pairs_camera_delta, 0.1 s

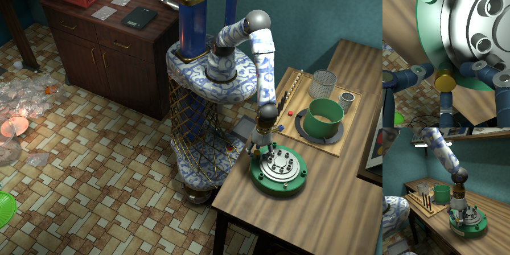R 287 105 1529, 1 65 76, -11 76 -64, 40, tips 0 -27 146, 24 14 147, -25 14 147. Base. Camera 1340, 0 -65 -76

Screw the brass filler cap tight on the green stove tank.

position x=-1 y=+0 z=+0 rotation rx=-0.1 ry=-17.4 rz=-20.6 thumb thumb_x=+0 thumb_y=+0 thumb_z=+0 index index_x=+0 index_y=+0 index_z=+0 middle middle_x=+0 middle_y=+0 middle_z=+0
